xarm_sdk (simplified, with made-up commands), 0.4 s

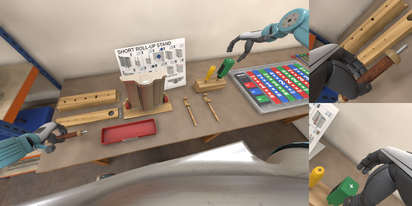R 540 -553 265, 4 9 -100, 100 0 4, 66, tips 15 6 124, 24 87 125, 6 87 125. L 380 366 87, 1 0 -100, -100 -3 -1, 17, tips 15 -29 124, 23 -62 125, 6 -62 125. Base. Camera 119 -17 623, 53 -13 -84, -24 -97 0
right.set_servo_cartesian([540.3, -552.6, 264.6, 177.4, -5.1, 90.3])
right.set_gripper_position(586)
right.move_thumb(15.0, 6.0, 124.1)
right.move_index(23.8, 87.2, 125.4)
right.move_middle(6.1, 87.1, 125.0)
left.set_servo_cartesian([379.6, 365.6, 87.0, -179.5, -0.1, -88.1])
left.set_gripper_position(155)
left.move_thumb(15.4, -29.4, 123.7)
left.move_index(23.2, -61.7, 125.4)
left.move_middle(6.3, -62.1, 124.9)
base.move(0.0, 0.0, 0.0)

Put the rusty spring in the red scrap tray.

right.set_servo_cartesian([540.4, -552.5, 264.5, 177.5, -5.1, 90.3])
right.set_gripper_position(587)
right.move_thumb(14.8, 6.2, 124.1)
right.move_index(23.6, 87.7, 125.3)
right.move_middle(6.1, 87.0, 125.0)
left.set_servo_cartesian([379.4, 361.1, 90.6, -179.5, -0.2, -88.1])
left.set_gripper_position(24)
left.move_thumb(17.5, -52.8, 115.1)
left.move_index(21.5, -49.3, 121.1)
left.move_middle(5.5, -50.9, 119.8)
base.move(0.1, 0.0, 0.0)
